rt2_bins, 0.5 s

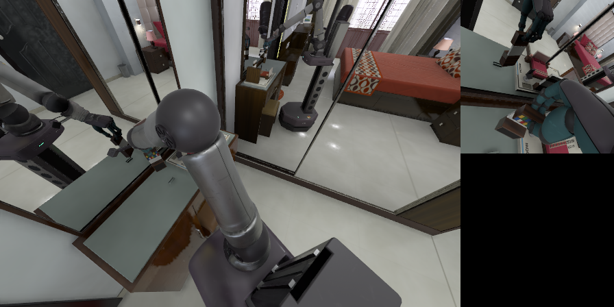R 620 109 236, 11 -6 -99, 99 -4 11, 13, tips 15 33 124, 24 61 125, 6 62 125, -10 42 56, -22 42 51. Base. Head -38 48. Camera 4 107 775, 53 -41 -75, -61 -79 0

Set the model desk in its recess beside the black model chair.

0 178 67 108 125 123 192 255 128 128 128 128 128 128 128 128 128 128 128 128 128 128 128 128 128 128 128 128
